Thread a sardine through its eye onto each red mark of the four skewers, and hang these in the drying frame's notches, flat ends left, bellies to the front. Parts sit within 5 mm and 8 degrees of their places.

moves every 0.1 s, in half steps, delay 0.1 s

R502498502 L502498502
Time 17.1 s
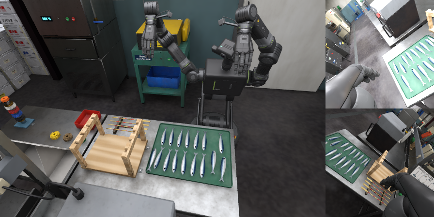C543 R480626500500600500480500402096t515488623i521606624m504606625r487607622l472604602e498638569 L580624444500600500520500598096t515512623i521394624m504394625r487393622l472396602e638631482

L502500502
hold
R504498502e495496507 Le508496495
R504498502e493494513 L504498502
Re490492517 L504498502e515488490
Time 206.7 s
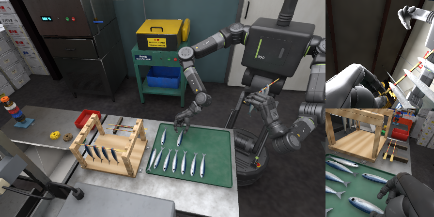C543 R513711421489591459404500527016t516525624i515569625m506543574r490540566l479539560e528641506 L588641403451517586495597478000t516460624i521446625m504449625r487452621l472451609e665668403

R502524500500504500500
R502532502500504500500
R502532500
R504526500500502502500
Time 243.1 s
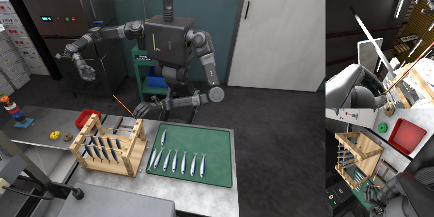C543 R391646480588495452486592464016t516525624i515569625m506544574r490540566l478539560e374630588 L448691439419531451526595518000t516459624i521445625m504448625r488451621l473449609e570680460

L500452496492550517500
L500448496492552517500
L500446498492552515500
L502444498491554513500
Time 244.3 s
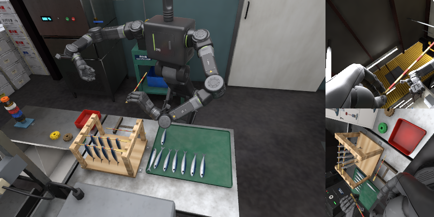C543 R391646480588495452486592464016t516525624i515569625m506544574r490540566l478539560e374629588 L448657441413511549503599483000t516459624i521445625m504448625r488451621l473449609e553644435

L508430503492550499500
L508440503492542499500
L506450503492534499500
L506464503496524498500t499478490i499515494m500507496r500501499
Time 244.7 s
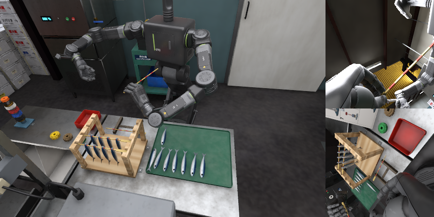C543 R391646480588495452486592464016t516525624i515569625m506544574r490540566l478539560e374629588 L450645442433516573498597477000t516459624i521445625m504448625r488451621l473449609e542636433

L504478504498514500500
L504490502500508500500
L504494502
L502498502500500500500
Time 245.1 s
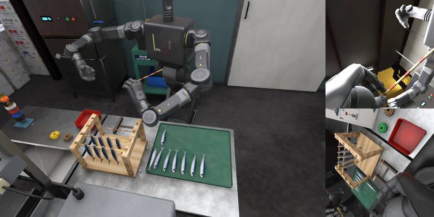C543 R391646480588495452486592464016t516525624i515569625m506544574r490540566l478539560e374629588 L451641443441517579496597476000t515460624i523446625m503448625r488450621l473449609e538634433

L502498502
hold
hold
Le500520502
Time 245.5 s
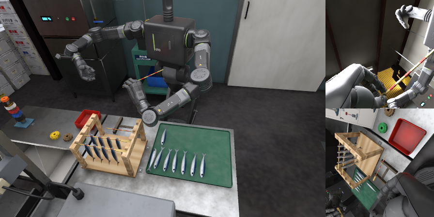C543 R391646480588495452486592464016t516525624i515569625m506544574r490540566l478539560e374629588 L451641443441517578496597476000t515460624i523446625m503448625r488450621l473449609e539634433

Le507538507
Le505548510
Le503548512
Le500546514
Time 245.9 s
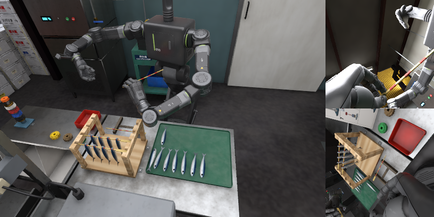C543 R391646480588495452486592464016t516525624i515569625m506544574r490540566l478539560e374629588 L451641443440517578496597476000t515460624i523446625m503448625r488450621l473449609e540642435

Le496546515
Le494546517
Le490546519
Le486544520
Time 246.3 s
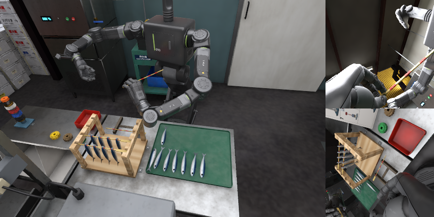C543 R391646480588495452486592464016t516525624i515569625m506544574r490540566l478539560e374629588 L451641443440517578496597476000t515460624i523446625m503448625r488450621l473449609e539652438

Le484542522
Le480542522
Le479538524
Le475538525
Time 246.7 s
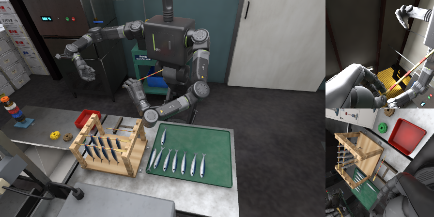C543 R391646480588495452486592464016t516525624i515569625m506544574r490540566l478539560e374629588 L451641443440517578496597476000t515460624i523446625m503448625r488450621l473449609e536660443

Li497515493m501508496e473536527
Le469534528
Le465528530
Le463526530
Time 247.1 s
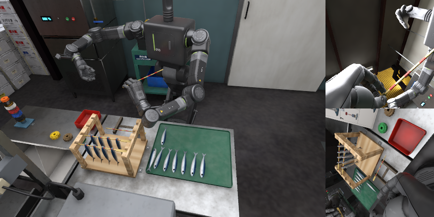C543 R391646480588495452486592464016t516525624i515569625m506544574r490540566l478539560e374629588 L451641443440517578496597476000t515460624i522446625m503448625r488450621l473449609e530667448

Le465520526
hold
hold
hold
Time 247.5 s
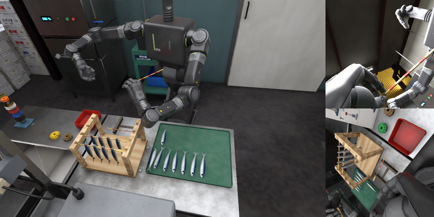C543 R391646480588495452486592464016t516525624i515569625m506544574r490540566l478539560e374629588 L451641443440517578496597476000t515460624i522446625m503448625r488450621l473449609e526669452

B500501500
B499506501
B497513502
B496521502
B495529503
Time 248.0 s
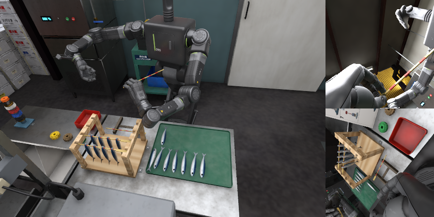C543 R394646478588494453486592464016t516525624i515569625m506544574r490540566l478539560e379629586 L454641442440518578497597476000t515460624i522446625m503448625r488450621l473449609e532669450

B494537504
B492544505
B491549506
B490554506
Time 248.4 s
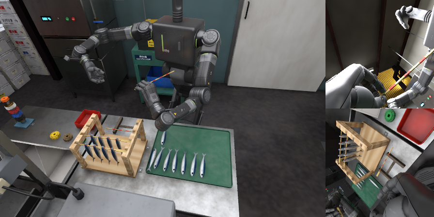C543 R411646470589495454487592464016t516525624i515569625m506544574r490540566l478539560e396629577 L472641434439517577497597476000t515460624i522446625m503448625r488450621l473449609e551669444

B489559507
B488563507
B487567508
B487568508
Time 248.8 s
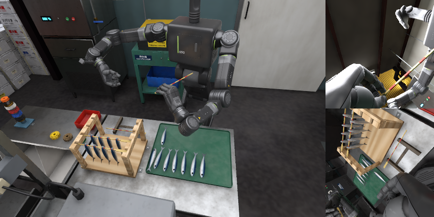C543 R438646460589495456487592464016t516525624i515569625m506544574r490540566l478539560e421629566 L499641425438517576497597476000t515460624i522446625m503448625r488450621l473449609e579669436

B487569508
B487571508
B487569508
B487569508
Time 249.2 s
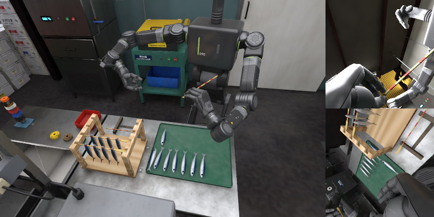C543 R469646448591495458488592463016t516525624i515569625m506544574r490540566l478539560e450629553 L531641414436517575498597476000t515460624i522446625m503448625r488450621l473449609e610669427

B488566507
B489562507
B489558507
Lm501509495 B490554506
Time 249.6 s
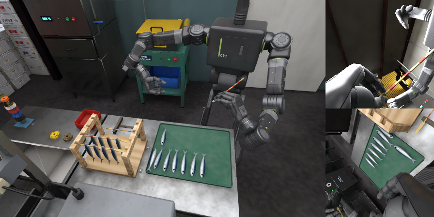C543 R498646437591495460489592463016t516525624i515569625m506544574r490540566l478539560e476629542 L561641405434517573498597476000t515460624i522446625m503448625r488450621l473449609e639669420

B491548505
B492542505
B493535504
B495528503
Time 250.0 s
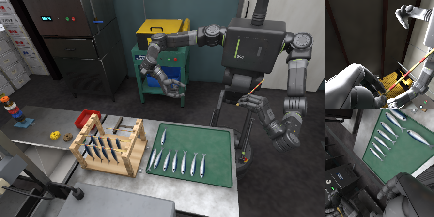C543 R519646430592495461489592463016t516525624i515569625m506544574r490540566l478539560e493629536 L583641399433517572499597476000t515460624i522446625m503448625r488450621l473449609e658669415

B497520502
B498512502
hold
hold
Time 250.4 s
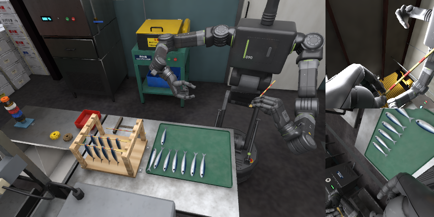C543 R528646427592495462490592463016t516525624i515569625m506544574r490540566l478539560e499629533 L591641396432517572499597476000t515460624i522446625m503448625r488450621l473449609e665669414

R498500502 B500500500
R502504496502502504500
R508512483505502512500
R510526465509504523500
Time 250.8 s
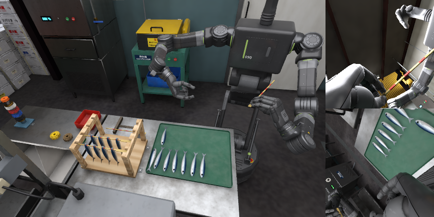C543 R526647426592497461488593464016t516525624i515569625m506544574r490540566l478539560e499630532 L590641397432517572499597475000t515460624i522446625m503448625r488450621l473449609e665669414

R507544449513506531500
R507560435518510540500
R510572424521512548500
R511576418520514554500
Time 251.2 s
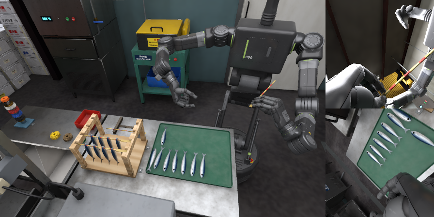C543 R527658415588521458466591474016t516525624i515569625m506544574r490540566l478539560e499631519 L591641397432517572499597476000t515460624i522446625m503448625r488450621l473449609e665669414

R515578418520516554500
R518576422520518554500
R520578423518518554500
R522578427516518557500e541496391
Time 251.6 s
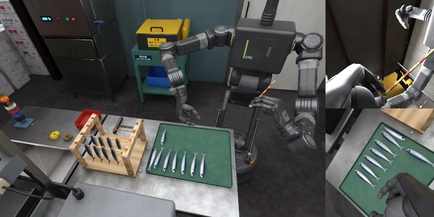C543 R529675399570556456434575492016t516525624i515569625m506544574r490540566l478539560e503631498 L591641397432517572499597475000t515460624i522446625m503448625r488450621l473449609e665669414

R525578431514520557500
R525576437512520557500
R528576443510520555500 L502498504502500498500e508498497
R531576448508520555500 L501496506504498496500e516498496
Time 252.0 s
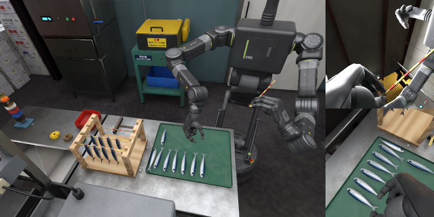C543 R531692385538581457411546507016t516525624i515569625m506544574r490540566l478539560e514633477 L591641397432517572499597476000t515460624i522446625m503448625r488450621l473449609e665669414

R533574454506522556500 L501496506504498496500e518500496
R532566464506520552500 L501496506506498495500
R527554473503516544500 L499498508506498495500
R518536484501510530500 L499498506504498496500
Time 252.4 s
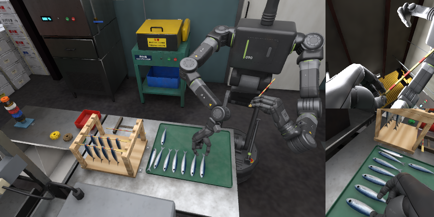C543 R536706376502591458403512521016t516525624i515569625m506544574r490540566l478539560e533639460 L590640397432517571502598479000t515460624i522446625m503448625r488450621l473449609e668670414

R512522495500506518500 L499498506502498498500
R504510500501504510500
hold
hold
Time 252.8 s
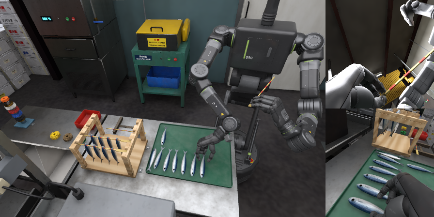C543 R537711374489591459403500525016t516525624i515569625m506544574r490540566l478539560e539642456 L590640398432517571504598480000t515460624i522446625m503448625r488450621l473449609e669671414

hold
hold
Li498516492
hold
L499496506
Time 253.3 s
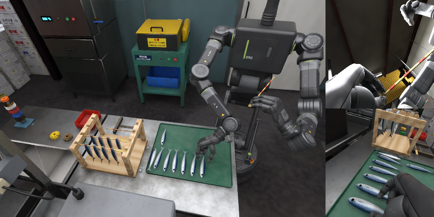C543 R537711374489591459403500525016t516525624i515569625m506544574r490540566l478539560e539642456 L590641398432517571504598480000t514460624i520446625m503448625r488450621l473449609e669671414

R498498502 Li500514494r500501500
hold
L500498504
hold
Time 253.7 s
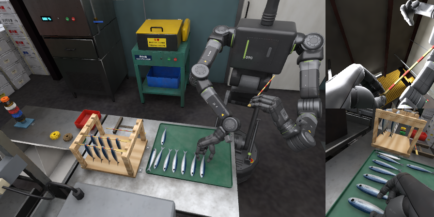C543 R537711374489591459403500525016t516525624i515569625m506544574r490540566l478539560e539642456 L590640398432517571504598480000t514460624i519446625m503448625r487450621l473449609e669671414

hold
R500506504
R498516504
R498528504
R498534504e512514501
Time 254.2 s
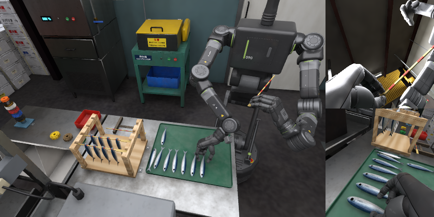C543 R537714375489591459403500525016t516525624i515569625m506544574r490540566l478539560e540644456 L590640399432517571504598480000t514460624i519446625m503448625r487450621l473449609e669671414

R498530504498498500500
R500518502t500502500i500498500
R500508502500500500500t500504500i500495500
hold
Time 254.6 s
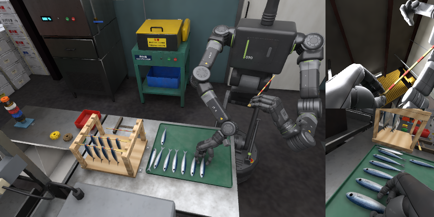C543 R536719375490590459403500524014t516527624i515567625m506544574r490540566l478539560e541645456 L590640399432517571504598480000t514460624i519446625m503448625r487450621l473449609e669671414

Rt499504500i500495500
Rt499503500i500495500
Rt499503500i500495500
Rt499500500i500498499 Lt500478491r500502499
Rt500508498i501490497m500500499r500500499l501500499
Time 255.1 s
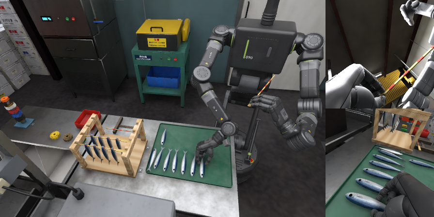C543 R536719375489591459403500525009t516529624i515563626m506544574r490540566l478539560e541645456 L590640399432517571504598480000t514460624i519446625m503448625r487450621l473449609e669671414

Rt501517495i503483494m500500497r500500497l501500497
Rt502522492i504478491
Rm500500497r500500497
R498494502t502522492i503479492m500500497r500500497l501500497
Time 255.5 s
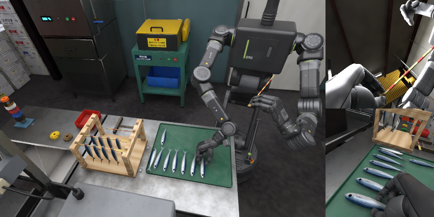C543 R537719375490591459403500524006t516531624i517561625m506544571r490540563l479539557e542646456 L590640398432517571504598480000t514460624i519446625m503448625r487450621l473449609e669671414

R500486504m500500497
R505472508499496494500t501518494i501483494m500500497r500500497
R515460510501492488500t501511497i500489496m500500497r500501497l500500498
R528454519502484478500t501509498i499491497m500500497l500500498
